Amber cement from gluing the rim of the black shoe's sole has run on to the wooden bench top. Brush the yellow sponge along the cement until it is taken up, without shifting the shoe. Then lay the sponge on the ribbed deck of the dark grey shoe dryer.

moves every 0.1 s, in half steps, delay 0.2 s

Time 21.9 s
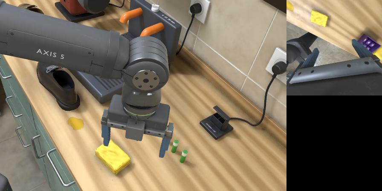C546 R509639341500600500598500482110

hold
R495508512500516500500
R489522526500542500500
R483530536500560500500
R482532534500566500500
R485528531500566500500
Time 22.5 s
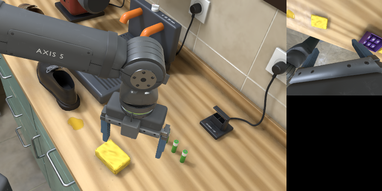C546 R507641345500600500593500464110

R486526530500568500500
R486524530500568500500
R487524527502568499500
R487524527502568499500
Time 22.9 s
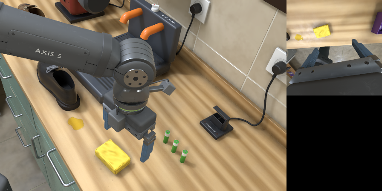C546 R504648352500600499562500422110

R489522526500568500500
R487522527500568500500
R489524526500568500500
R488526524502568499500
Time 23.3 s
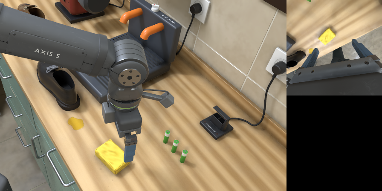C546 R501652357500600500519500402110

R488528524501568502500
R489530522500568500500
R492536523500566500500
R492540518502566499500
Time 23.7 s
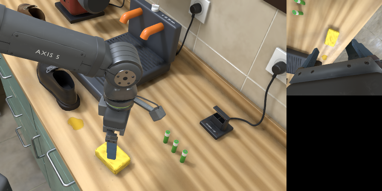C546 R499658362500600500471500404110

R493546517502566499500
R493548513500552500500
R496548509500530500500
R497538504500512500500
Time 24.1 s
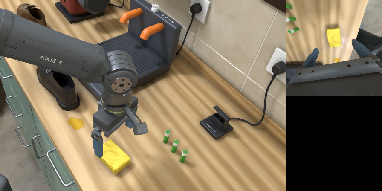C546 R498666365500600500435500424110

R500520500
R500508500
hold
R500500500
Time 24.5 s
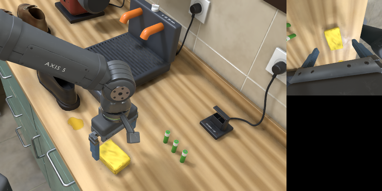C546 R497673366500600500429500430110

hold
R500500500500500500482
R500512500
R500532500
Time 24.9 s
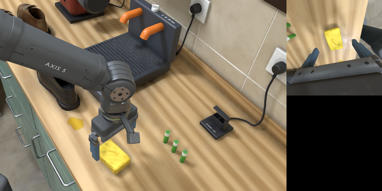C546 R497673366500600500429500430110

R500548500
R500554500
R500550500
R500544500
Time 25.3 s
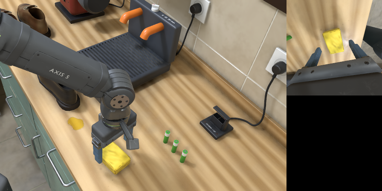C546 R497680366500600500429500430092

R500530500
hold
hold
hold
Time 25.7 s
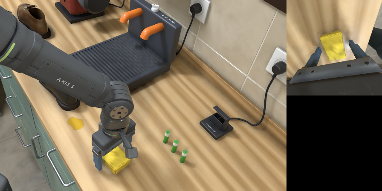C546 R497688366500600500429500430092

R500500500500500500460
R500500500500500500460
R500500500500500500460
hold
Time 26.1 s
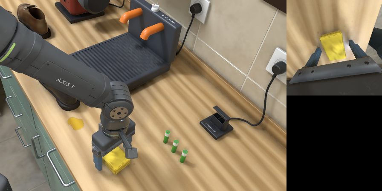C546 R497688366500600500429500430092

R500500500500500500467
hold
hold
hold
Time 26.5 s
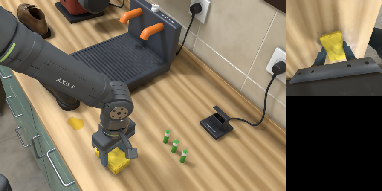C546 R497688366500600500429500430053

R500500500500500500493
hold
hold
R500498500
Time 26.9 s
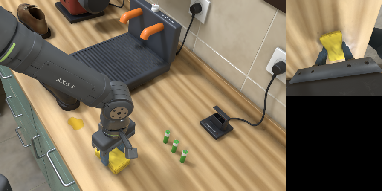C546 R497688366500600500429500430047

hold
hold
hold
R496470505
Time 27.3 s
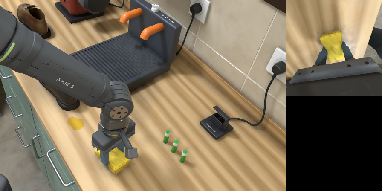C546 R497687366500600500429500430047

R487444514
R468444533
R450466551
R438484562
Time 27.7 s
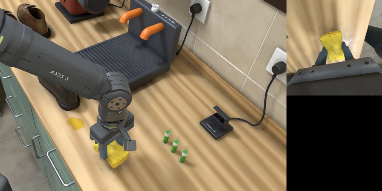C546 R495680368500600500429500430047

R436496563
R450504551
R462504539
R480502522
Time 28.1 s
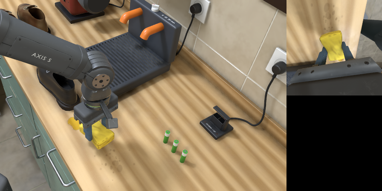C546 R482677381500600499429500430047

R490500510
hold
hold
R500500500
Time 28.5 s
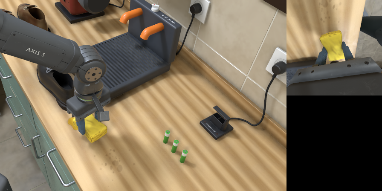C546 R479677384500600500429500430047

hold
R496502505500502500500
R480508522500512500500
R459518542500520500500
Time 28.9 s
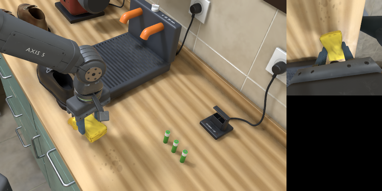C546 R479677384500600500429500430047

R449526552500522500500
R450532551500518500500
R466540534
R484542517
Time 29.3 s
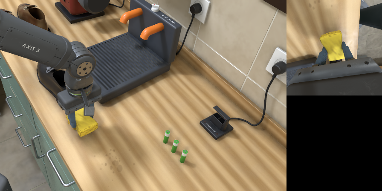C546 R470682394500600499420500441047

R499528503
R504512495
R508502489
R511502483
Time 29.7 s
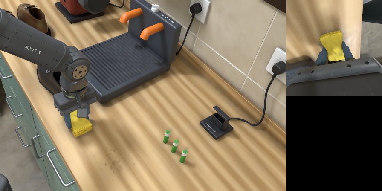C546 R468688396500600499419500441047

R514502479
R516500478
R514500479
R511500483
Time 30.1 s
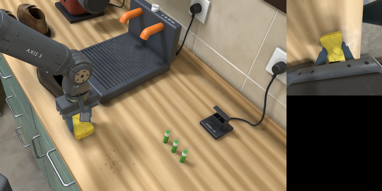C546 R470688393500600500419500441047

R508502489
hold
R497500504
R492500511
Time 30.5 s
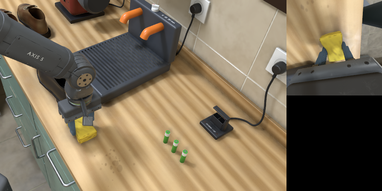C546 R472688390500600500419500441047

R488502516
R487502518
R485500519
R489500517
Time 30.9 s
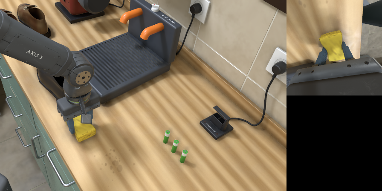C546 R471688392500600499419500441047

R494502510
R499502503
R505502493
R509500486
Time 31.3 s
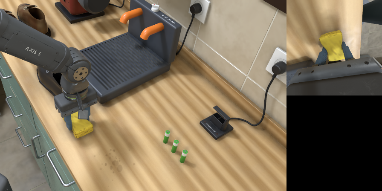C546 R469688395500600499419500441047

R512500480
R513502477
R509502479
R503502485
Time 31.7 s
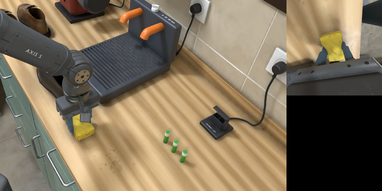C546 R471688391500600500419500441047

R497500495
R491502505
R483502516
R482502517
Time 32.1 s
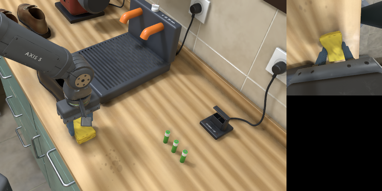C546 R471688390500600500419500441047

R494500501
R507502483
R510502481
hold
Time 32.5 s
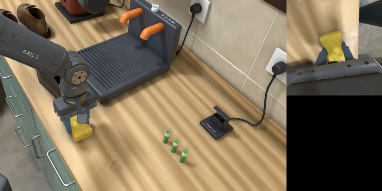C546 R469688391500600500419500441047

hold
hold
R504502498
R508502498
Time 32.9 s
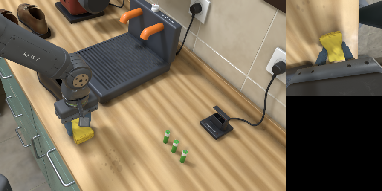C546 R470688389500600500419500441047

R505500504
R499500514
R491502525
R487502532
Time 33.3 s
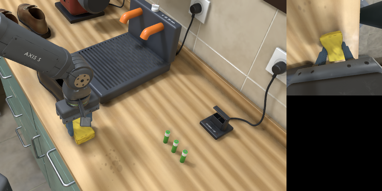C546 R471688390500600500419500441047

R488500529
R496500518
R509502500
R520502487
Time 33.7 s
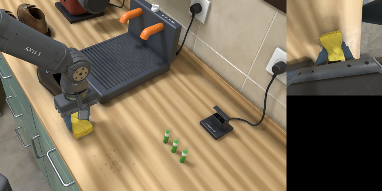C546 R468688395500600499419500441047

R524502478
R524500478
R515500490
R503502505
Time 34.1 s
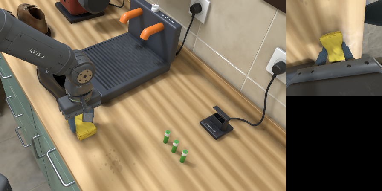C546 R472688392500600500419500441047

R489502522
R480502531
R480502526
R488502516
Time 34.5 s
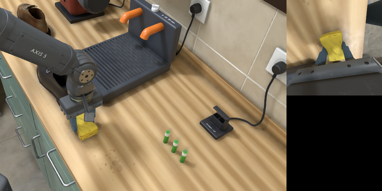C546 R472688394500600499419500441047

R503500494
R517500477
R522502468
R521498471
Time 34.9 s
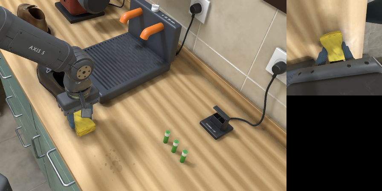C546 R472688395500600500419500441047

R517482477
R516462483
R525446482
R534442482
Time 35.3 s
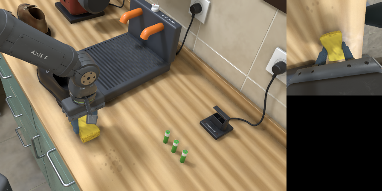C546 R475686390500600500419500441047

R542446485
R539456488
R526474493
hold
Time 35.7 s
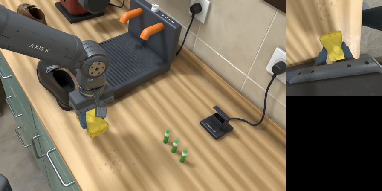C546 R482675387500600500419500441047

hold
hold
R502476524
R501450549
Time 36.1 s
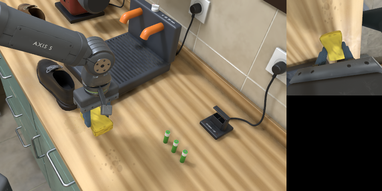C546 R484672386500600500419500441047

R503438578500496500500
R504444593
R503464607500494500500
R503480616502494499500
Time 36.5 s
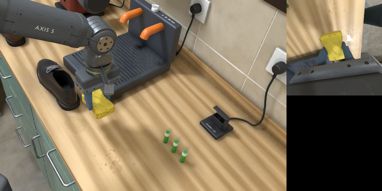C546 R484662400500600499420500440047

R504496618501494502500
R506500617501496502500
R505504620500496500500
R503506616502496499500
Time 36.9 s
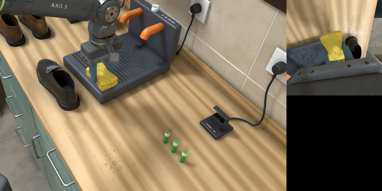C546 R485659421500600499422499437047

R503518612
R505532599
R504552571
R502566542
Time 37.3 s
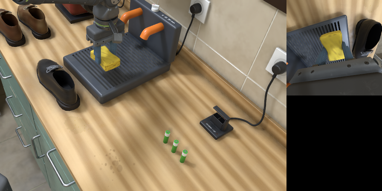C546 R485662444500600499424499436047

R500562518
R501550506
R499528498
R499516498
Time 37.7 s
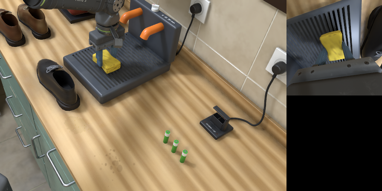C546 R486674452500600499424500436047

hold
hold
hold
R502500499500500500540
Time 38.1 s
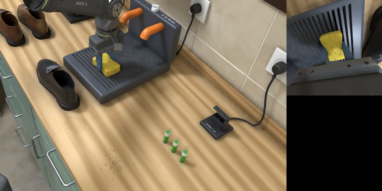C546 R486676452500600500424500436047

R500500500500500500540
R500500500500500500540
R500500500500500500540
R500500500500500500540
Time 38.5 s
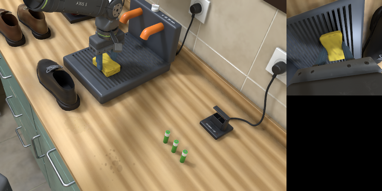C546 R486676452500600500424500436047

R500500500500500500540
R500500500500500500523
hold
hold
